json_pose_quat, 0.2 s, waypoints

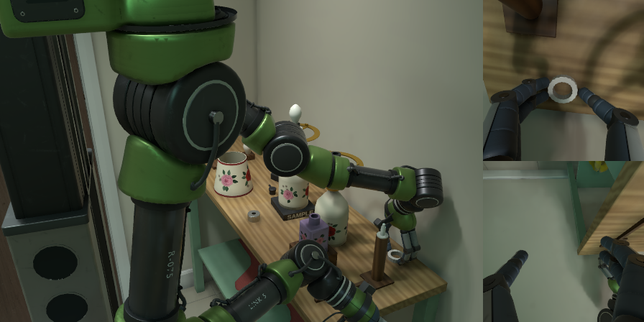R 462 -128 67, 66 18 -73, -26 97 0, 107, tips 0 -63 145, 12 61 146, -12 61 146. L 651 118 18, 1 -4 -100, -17 98 -4, 43, tips 0 31 145, 12 -29 147, -12 -29 147. Base. Camera 26 -745 792, 21 87 -44, 97 -25 -3
{"right": {"position": [0.462, -0.128, 0.067], "rotation": [0.363, -0.120, 0.923, 0.050], "gripper": 0.107, "thumb": [0.000, -0.063, 0.145], "index": [0.012, 0.061, 0.146], "middle": [-0.012, 0.061, 0.146]}, "left": {"position": [0.651, 0.118, 0.018], "rotation": [0.004, -0.088, 0.996, -0.022], "gripper": 0.043, "thumb": [0.000, 0.031, 0.145], "index": [0.012, -0.029, 0.147], "middle": [-0.012, -0.029, 0.147]}, "base": [0.000, 0.000, 0.000]}

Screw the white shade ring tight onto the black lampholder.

{"right": {"rotation": [0.367, -0.121, 0.921, 0.050], "thumb": [0.000, -0.064, 0.145], "middle": [-0.012, 0.062, 0.146]}, "left": {"position": [0.650, 0.117, 0.014], "rotation": [0.001, -0.086, 0.996, -0.028], "gripper": 0.025, "thumb": [0.000, 0.026, 0.145], "index": [0.012, -0.025, 0.147], "middle": [-0.012, -0.024, 0.147]}, "base": [0.000, -0.001, 0.000]}
